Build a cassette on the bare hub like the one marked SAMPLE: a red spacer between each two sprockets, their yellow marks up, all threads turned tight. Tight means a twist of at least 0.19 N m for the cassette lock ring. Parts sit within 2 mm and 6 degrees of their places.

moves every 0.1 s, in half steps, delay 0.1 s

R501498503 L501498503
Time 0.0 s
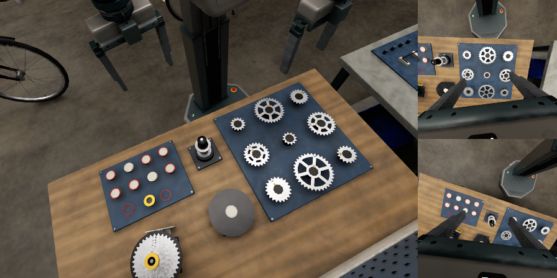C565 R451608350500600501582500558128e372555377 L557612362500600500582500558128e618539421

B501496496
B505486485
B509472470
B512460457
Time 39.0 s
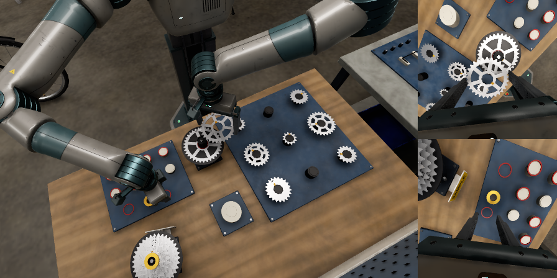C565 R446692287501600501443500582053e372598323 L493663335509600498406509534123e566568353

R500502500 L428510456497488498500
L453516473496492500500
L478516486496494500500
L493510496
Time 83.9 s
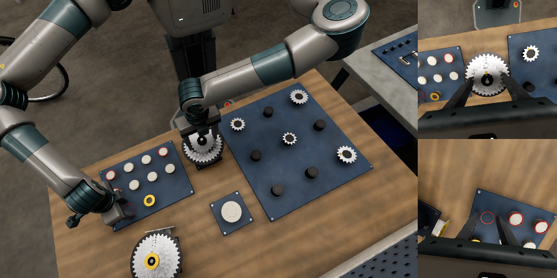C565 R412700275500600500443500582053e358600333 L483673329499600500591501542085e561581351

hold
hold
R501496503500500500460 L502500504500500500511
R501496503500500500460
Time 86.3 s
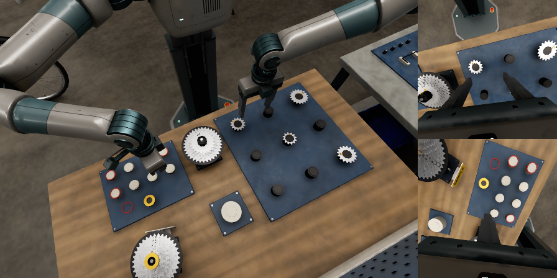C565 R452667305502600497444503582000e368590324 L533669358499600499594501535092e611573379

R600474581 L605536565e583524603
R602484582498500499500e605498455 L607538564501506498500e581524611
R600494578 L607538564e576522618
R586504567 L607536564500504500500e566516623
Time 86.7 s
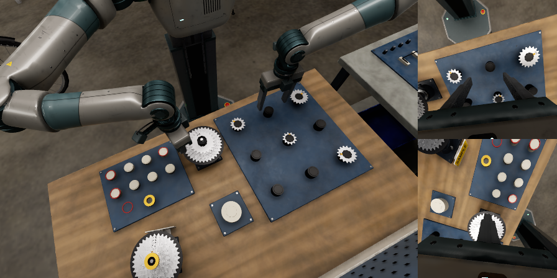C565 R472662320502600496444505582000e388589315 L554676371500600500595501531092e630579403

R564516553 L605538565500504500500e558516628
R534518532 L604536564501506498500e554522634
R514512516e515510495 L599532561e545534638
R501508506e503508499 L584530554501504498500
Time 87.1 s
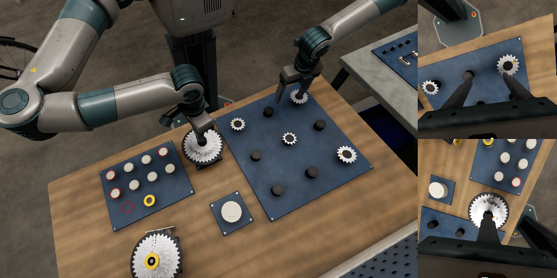C565 R483665329502600496444505582000e399591312 L574683382499600500596501528092e640583428

Re497510501 L567524543
L544514528499502497500
L524506515
L508502505
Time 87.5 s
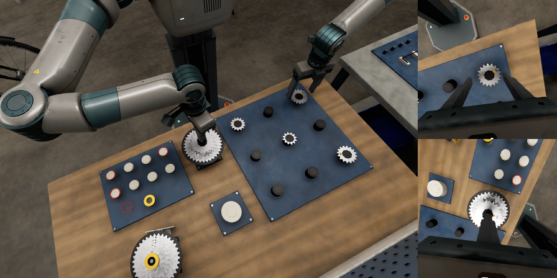C565 R483665329503600496444505582000e399592312 L585687389499600500596501527092e643585440

hold
L499498502500500500500
hold
hold
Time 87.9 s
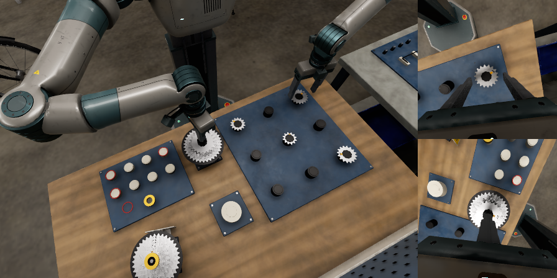C565 R483666329502600496444505582000e399592312 L586688389500600500596500526092e643585442

hold
L497498501
hold
R497498501 L496498500
R496500500 L494498498
hold
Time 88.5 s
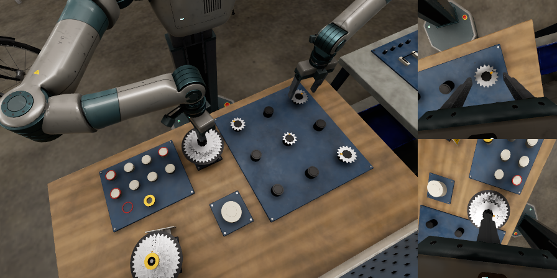C565 R483666329502600496444505582000e399592312 L586688389500600500596500526092e643585442

R496500500
hold
hold
hold
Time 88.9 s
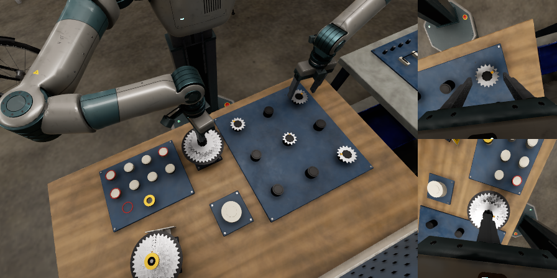C565 R482666329503600496444505582000e398592312 L586688389500600500596500526092e643585441

L496510502
L496520502
L496526502
L498522503
L499514502
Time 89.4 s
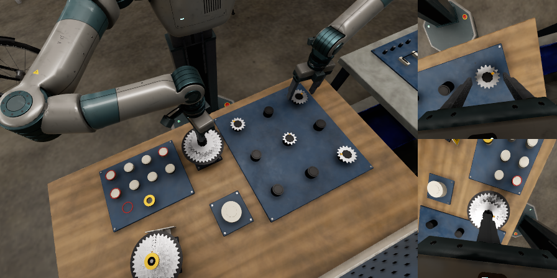C565 R482666329503600496444505582000e398592312 L585691389500600500596500526092e643587440

L499508502
L497504501
L497502501
hold
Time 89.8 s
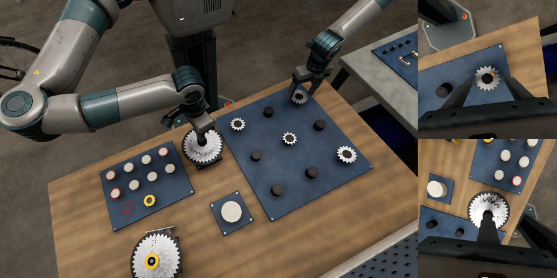C565 R482666329502600496444505582000e398592312 L585693389500600500596500526092e642588439

L499498502500502500500
hold
hold
hold
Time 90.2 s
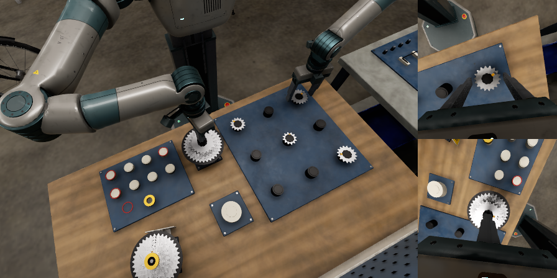C565 R482666329502600496444505582000e398592312 L585693389500600500597500526092e642588439

L497498501500500500460
L497498501500500500460
L497498501500500500460
L499498502500500500490
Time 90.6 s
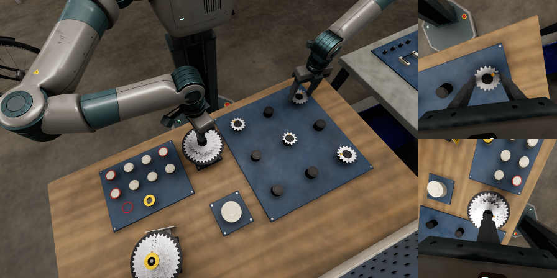C565 R482666329502600496444505582000e398592312 L585693389500600500597500526073e642588439

R496492502 L499494502500500500490
R493480503 L499488502500500500490
R479474503498500499540 L496478502
R453474503500500500540 L496466502
R421482504500500500538 L498460503
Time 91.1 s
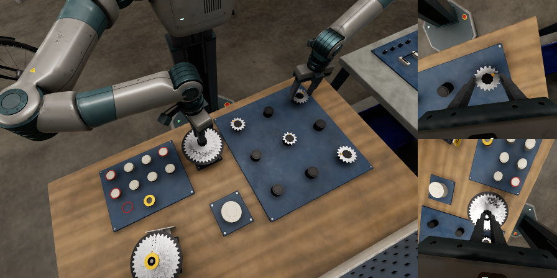C565 R479662329503600496443505582040e395590313 L585690389499600500597501526073e643587441

R395492504502500501500e396488536 L497460501
R381504504e379494548 L496470502
R376514504503500502500e375500558
R382532505e386510563
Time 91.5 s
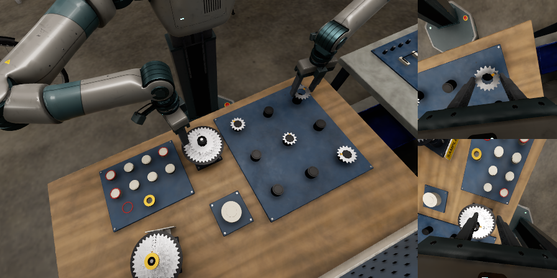C565 R463662329503600496443505582054e380589318 L585685389499600500597501526073e643585442

R397556505503500502500 L500498500
R417580504503500502500
R436598504503500502500
R456598502502500504500
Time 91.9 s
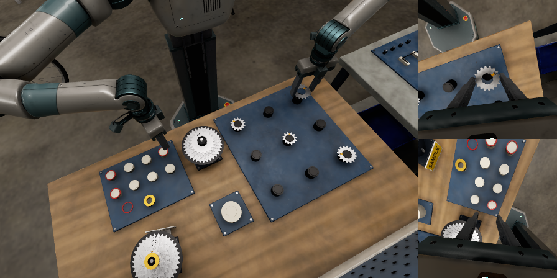C565 R444675330501600499443502582054e359594331 L585685389499600500597500526073e643585442

R472586503
R486562503e501522503
R496538502500500500500e503514499
R499518502e504506498
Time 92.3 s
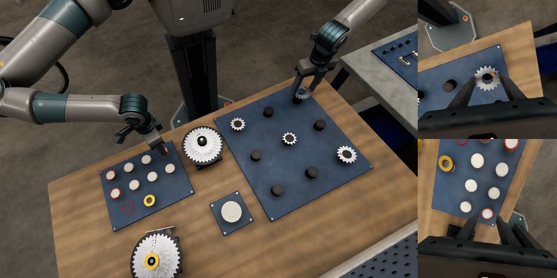C565 R440687330500600500443500582054e357599333 L585685389500600500597500526073e643585442

hold
hold
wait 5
R502498501
L501498503
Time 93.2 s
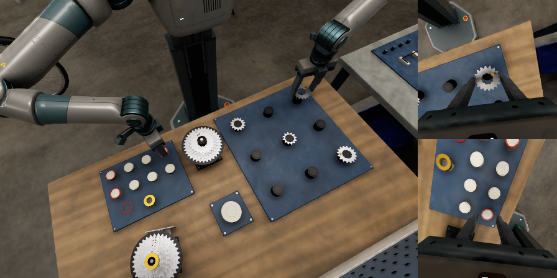C565 R440689330500600500443500582054e358600333 L585685389499600500597500526073e643585442

hold
hold
hold
R499514502
R498530503
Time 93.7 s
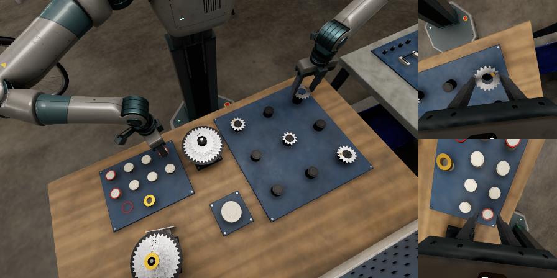C565 R441689330500600500443500582054e358600332 L586685389499600500597500526073e643585443

R498536503
R498530503
R499520502
R499514502
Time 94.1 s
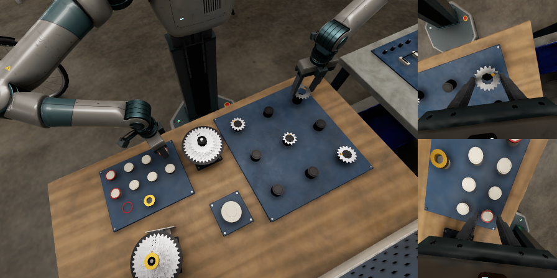C565 R441695330500600500443500582054e359603333 L586685389499600500597500526073e643585443

hold
R499504502
hold
hold
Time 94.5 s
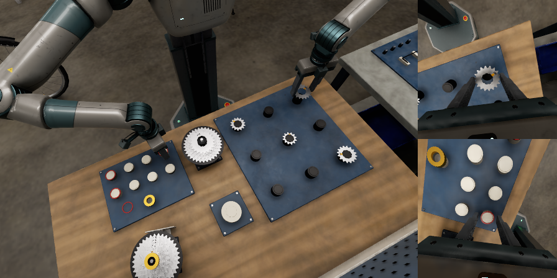C565 R440697330500600500443500582054e359604333 L586685389500600500597500526073e643585443

hold
R499498502500500500460
R499498502500500500460
R499498502500500500460
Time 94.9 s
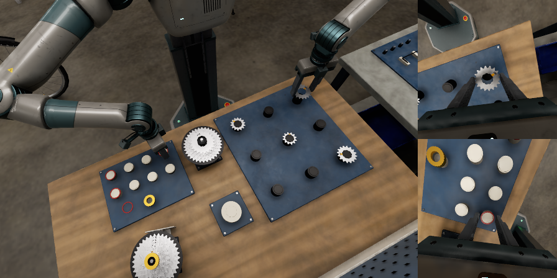C565 R440697330500600500443500582039e359604333 L586685389499600500597500526073e643585443

R499498502500500500490
R499496502500500500490
R499492502500500500490
R501484503
R501472503
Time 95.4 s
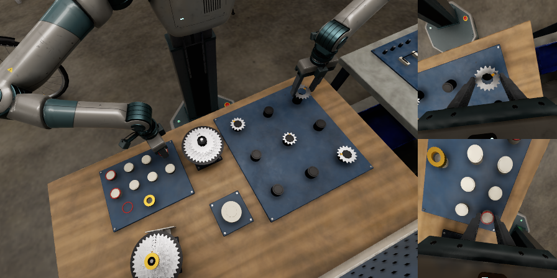C565 R440696330500600500443500582039e359604333 L586685389499600500597500526073e643585443

R502458501
R509442501e504472491
R521426501498500499500e514462483
R538410500
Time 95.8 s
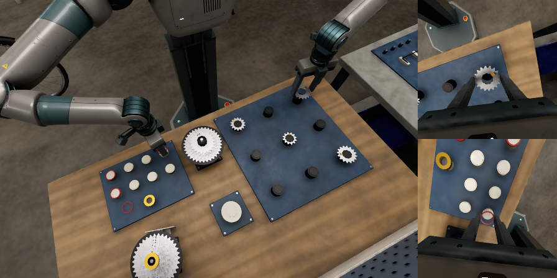C565 R441688330500600500443500582039e358601332 L585685389500600500597500526073e643585443

R552402500498500499500
R565402502498500499500
R575408501
R590428501498500499500
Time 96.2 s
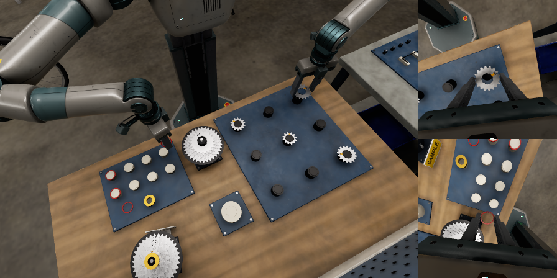C565 R451671330501600498444502583039e365594327 L586685389500600500597500526073e643585443

R604450500497500498500e608480443
R614474500e621488445
R615488498497500498500e618498452
R598504499e601506465
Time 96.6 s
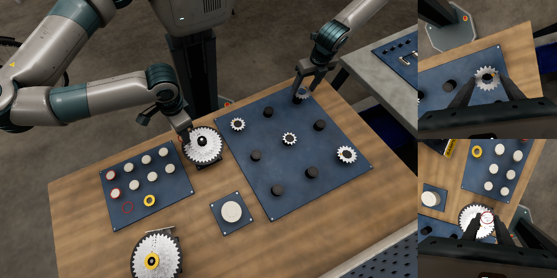C565 R473663329501600497443504582039e388590315 L586685389500600500597500526073e643585443

R574512500498500496500
R542518501 L496498502
R516514501
R502508501
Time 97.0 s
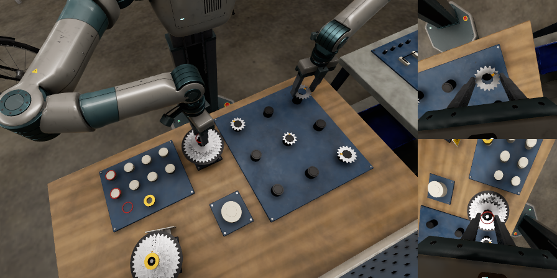C565 R483665329503600496444505582039e398591312 L586685389499600500597501526073e643585443

hold
hold
hold
hold
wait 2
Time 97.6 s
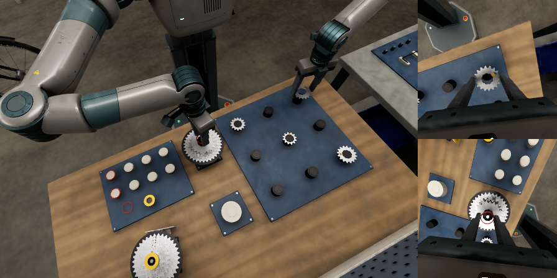C565 R483666329503600496444505582039e398592312 L586685389499600500597500526073e643585443

R496498502
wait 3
R496506502
R494512501
R494516501
R497512501
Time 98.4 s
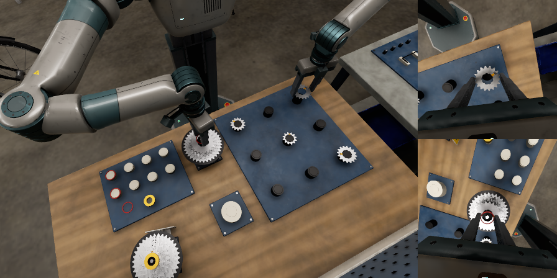C565 R482667329503600496444505582039e398593312 L586685389499600500597500526073e643585443

R500508500502500501500
R500504500
R500502500505500503500
R498502503507500504500
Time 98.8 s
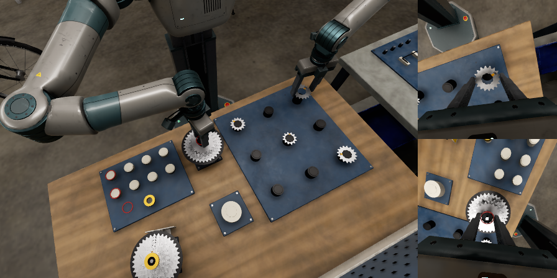C565 R482669329502600497443504582039e398594312 L586685389499600500597500526073e643585443

R496500502507500504500
R496500502
hold
hold
